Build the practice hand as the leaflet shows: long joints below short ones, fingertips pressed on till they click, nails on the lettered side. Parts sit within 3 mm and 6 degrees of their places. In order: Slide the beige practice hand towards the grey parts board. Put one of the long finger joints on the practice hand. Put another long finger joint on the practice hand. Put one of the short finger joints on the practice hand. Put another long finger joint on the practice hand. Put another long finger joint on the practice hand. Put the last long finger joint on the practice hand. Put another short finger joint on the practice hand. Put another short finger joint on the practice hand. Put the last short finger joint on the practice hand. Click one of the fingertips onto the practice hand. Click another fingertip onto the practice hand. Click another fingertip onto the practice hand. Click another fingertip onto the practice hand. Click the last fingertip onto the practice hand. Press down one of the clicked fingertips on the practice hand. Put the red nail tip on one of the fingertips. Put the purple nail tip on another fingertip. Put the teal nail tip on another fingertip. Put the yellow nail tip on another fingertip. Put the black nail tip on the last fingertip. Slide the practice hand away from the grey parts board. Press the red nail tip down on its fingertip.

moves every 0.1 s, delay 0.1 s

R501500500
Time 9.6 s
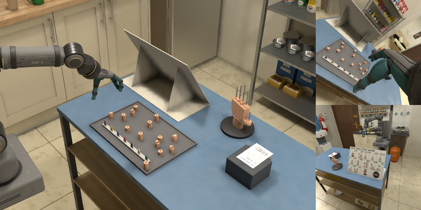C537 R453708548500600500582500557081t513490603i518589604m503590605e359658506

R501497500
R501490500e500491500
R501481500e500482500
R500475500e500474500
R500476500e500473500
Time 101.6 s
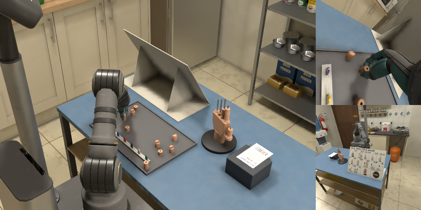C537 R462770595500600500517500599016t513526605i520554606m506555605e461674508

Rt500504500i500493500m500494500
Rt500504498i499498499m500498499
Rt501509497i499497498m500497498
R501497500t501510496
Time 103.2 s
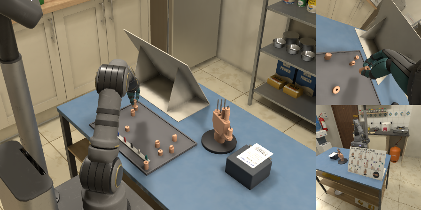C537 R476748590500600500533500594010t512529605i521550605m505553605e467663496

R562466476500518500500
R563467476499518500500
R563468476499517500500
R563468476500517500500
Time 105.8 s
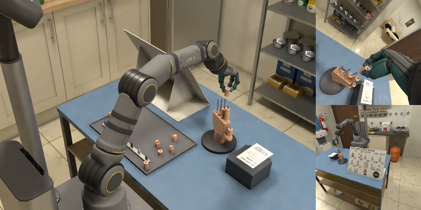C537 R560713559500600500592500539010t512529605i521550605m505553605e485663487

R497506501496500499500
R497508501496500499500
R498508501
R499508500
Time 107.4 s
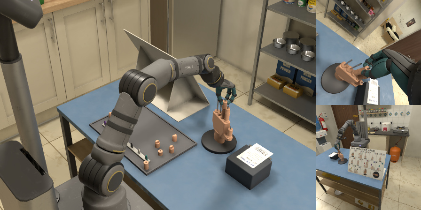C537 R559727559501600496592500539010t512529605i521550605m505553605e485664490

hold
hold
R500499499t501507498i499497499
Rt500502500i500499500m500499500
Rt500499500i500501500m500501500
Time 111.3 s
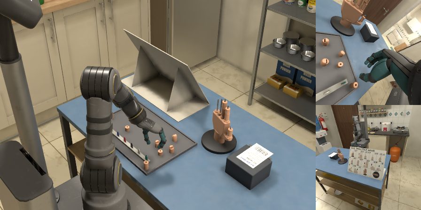C537 R493752528501600500594499466028t513519604i520560605m505560606e460652477

R481522490
R488515493
R494509496
R498504498
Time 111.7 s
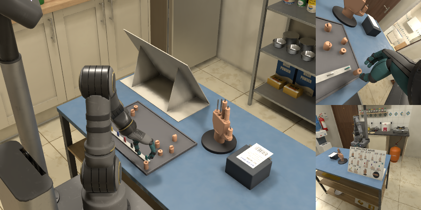C537 R485760525501600500594500466028t513519604i520560605m505560606e458653480

hold
hold
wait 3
R503503500
R505506499
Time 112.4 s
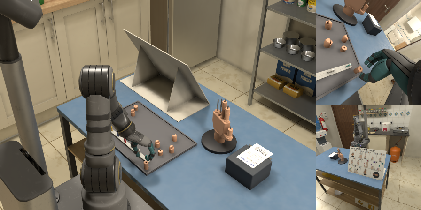C537 R485761524500600500594500466028t513519604i520560605m505560606e458654481

R507510499
R508514499
R507517499e505507514
R504518500
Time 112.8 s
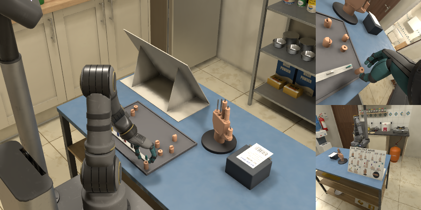C537 R486765524500600500594500466028t513519604i520560605m505560606e459655483

R502516500
R501511500
hold
R501503500
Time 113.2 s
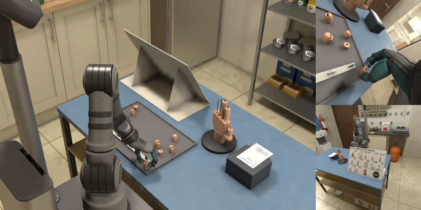C537 R487770524500600500594500466028t513519604i520560605m505560606e460657488

hold
hold
hold
Rt500502500i500497500m500496500
Rt500504500i500495500m500494500
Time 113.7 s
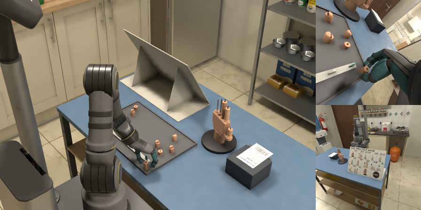C537 R487770524500600500594500466028t513519604i520560605m505560606e460657488

Rt500504500
Rt500504500i500495500m500494499
Rt500503500i500495500m500494499
Rt500503500i500495500m500495500
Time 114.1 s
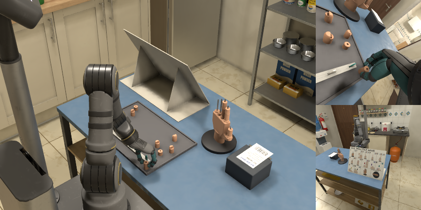C537 R487770524500600500594500466018t513523604i520554605m505553605e460657488

Rt500503500i500495500m500496500
Rt500501500i500495500
Rt500499500m500501500
Rt500504499i500498499m500498499
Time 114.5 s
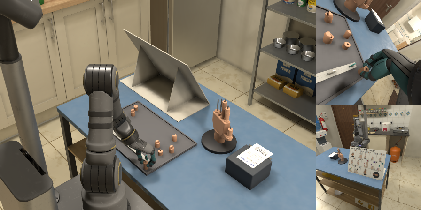C537 R487770524500600500594500466013t513524605i520549606m505549605e460657488

Rt500508498m500497499
Rt500505499i500500499m500498499
R501499499t500505499i499498499m500497499
R501495499t500505499
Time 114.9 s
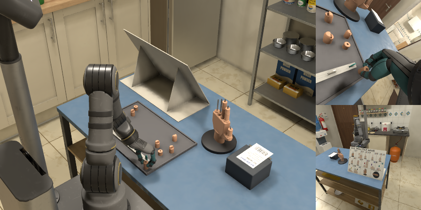C537 R487770524500600500594500466011t513525604i520550605m505549605e460657488

R501489499
R501480500
R501471500
R503466501500499500500t501506499
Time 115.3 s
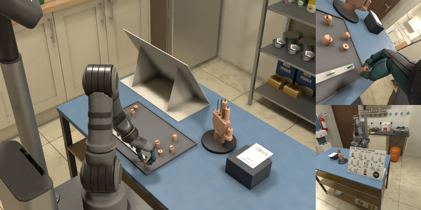C537 R487766524500600500594500466011t513525604i520549605m505549605e460656486

R507465503500497500500
R518465509500493500500i500497499
R528464515500490500500
R539462522500487500500t500506498
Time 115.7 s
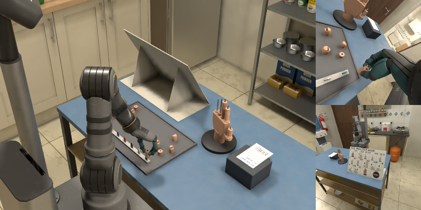C537 R490755526500600500596500470011t513526604i520549605m505549605e460652477

R547460526500485500500
R553460528500484500500
R555461529500484500500m500496498
R556462530500484499500t500507498i499496499
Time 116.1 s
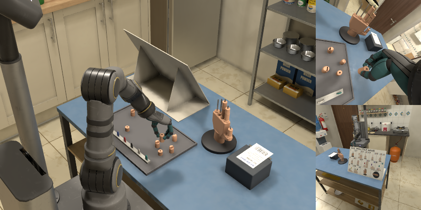C537 R504743534499600500599501486011t513526604i520549605m505549605e461651473

R557463531500483499500
R557463531501483499500
R558464531501483500500
R558465531501483500500
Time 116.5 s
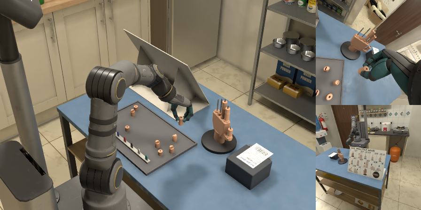C537 R521732544499600500600501504010t513526604i520549605m505549605e465652475

R558466531501483499500
R557467531501483499500
R557469531501484499500
R553473529501485500500
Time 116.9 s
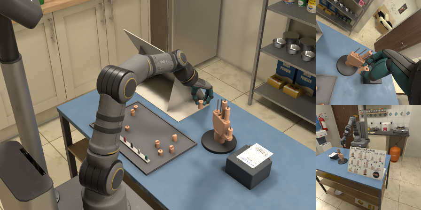C537 R539721554499600500598501522010t513526604i520549605m505549605e471655481

R548479526501487500500
R539487522501489500500
R531495517501491500500
R520502511
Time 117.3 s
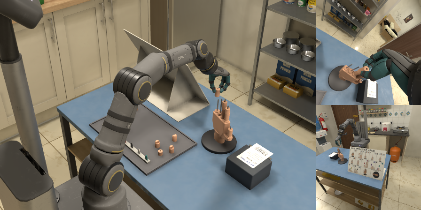C537 R554715562499600500594501535010t513526604i520549605m505549605e481661488

R511506506500496499500
R505506502
hold
R501502500501500500500
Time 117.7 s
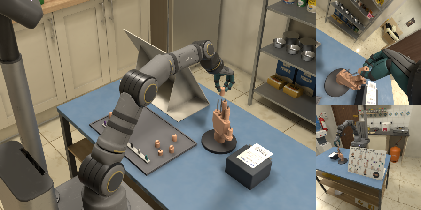C537 R557716564500600500592500539010t513526604i520549605m505549605e485665490

hold
hold
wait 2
R500503499499500499500
R499506500
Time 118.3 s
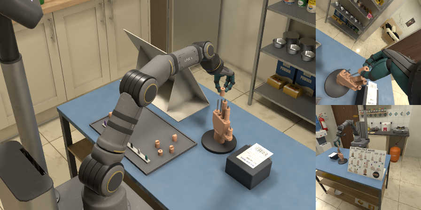C537 R557716564500600500592500539010t513526604i520549605m505549605e485665490

R499508500499500499500
R500508500
R501507500
R501507499
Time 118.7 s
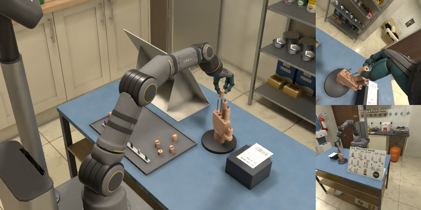C537 R557719564501600499592499539010t513526604i520549605m505549605e485665491

R500508499
R500511499
R500516499
R500521500
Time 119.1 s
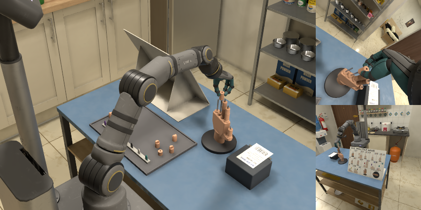C537 R557721564501600499592499539010t513526604i520549605m505549605e485665491

R500524500
R500525500
R500526500
R500525500
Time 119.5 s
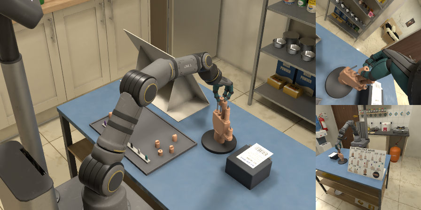C537 R557728564501600499592499539010t513526604i520549605m505549605e485666492

R500521500
R500514499
hold
R500503500
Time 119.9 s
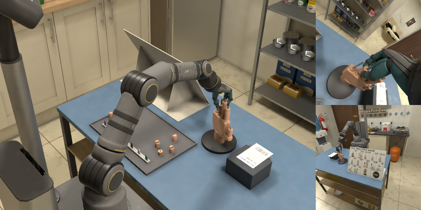C537 R557735564501600499592499539010t513526604i520549605m505549605e485667493

R500501500
hold
hold
Rt500503499i500498499m500498499
Rt500499500i500499500m500499500
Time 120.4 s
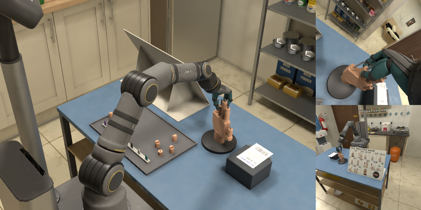C537 R557736564501600499592499539010t513526604i520549605m505549605e485668494

Ri500501500m500501500
Rt500499500i500502500m500502500
Rt500498500i500503500m500503500
Rt500497500i500503500m500503500
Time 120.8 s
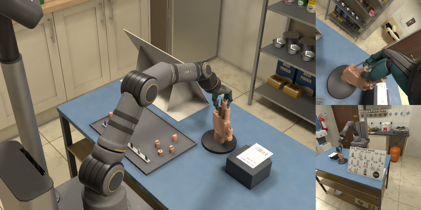C537 R557736564501600499592499539013t513524604i520550605m505551605e485668494

Rt500493500i500509500m500509500
Rt500495500
Rt500498500m500505500
hold
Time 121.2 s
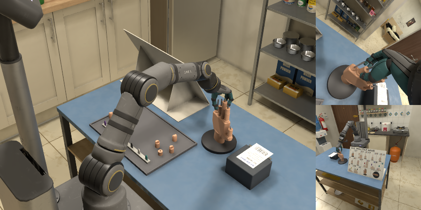C537 R557736564501600499592499539026t512519604i520558605m505558605e485668494

R501497499
R501493499
R500484499
R500472499
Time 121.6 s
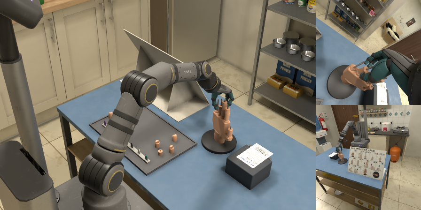C537 R557735564501600499592499539028t513519604i520560605m505559605e485667493

R499461500
R498453500
R492455501
R483463501
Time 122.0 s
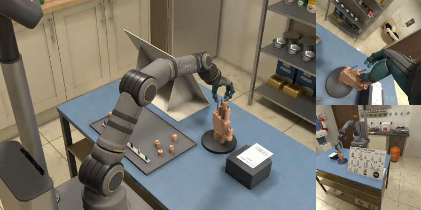C537 R557725564501600499592499539028t513519604i520560605m505559605e484666492

R470477503
R458492505
R447506507
R440518508
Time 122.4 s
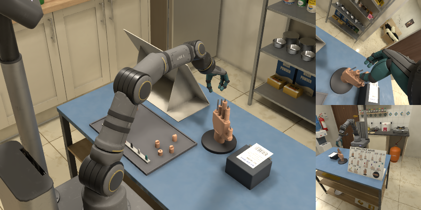C537 R549716565501600499592499539028t513519604i520560605m505559605e480662489

R436527508500498500500
R435532507500495500500
R435535507500490500500
R436537507500486501500
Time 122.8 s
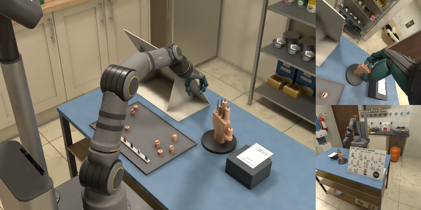C537 R530723568502600500591499541028t513519604i520560605m505559605e471658487

R437538507500483501500
R437539507499481501500
R437539507500481501500
R437539507500480501500
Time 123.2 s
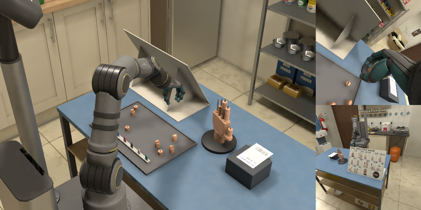C537 R510735571502600500583499555028t513519604i520560605m505559605e466656486

R437539507500480501500
R438539507500480501500
R439537507500481502500
R442535507500482502500
